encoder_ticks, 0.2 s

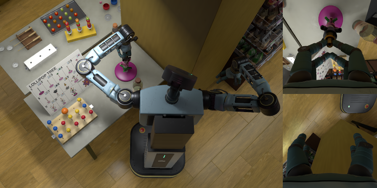R joints 34 131 -38 139 116 -68 -71, 277 -385 243, 0 0 -100, 0 100 0, 112, tips 19 -66 131, 19 66 131, -19 66 131, -19 -66 131. L joints 94 59 -82 111 -86 108 -93, 427 265 266, -7 13 -99, -83 -56 -2, 8, tips 18 12 128, 19 -13 129, -19 -5 126, -19 6 126. Torso joints 636. Base. Camera -493 187 1897, 37 -2 -93, 1 -100 3
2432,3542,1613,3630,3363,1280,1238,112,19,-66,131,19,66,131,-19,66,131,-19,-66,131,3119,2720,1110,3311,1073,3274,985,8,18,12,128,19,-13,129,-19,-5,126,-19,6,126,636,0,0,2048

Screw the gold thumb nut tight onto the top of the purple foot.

2431,3542,1613,3630,3362,1280,1239,112,19,-66,131,19,66,131,-19,66,131,-19,-66,131,3121,2720,1113,3309,1076,3276,984,14,18,16,128,19,-16,129,-19,-9,126,-19,10,126,636,0,0,2048
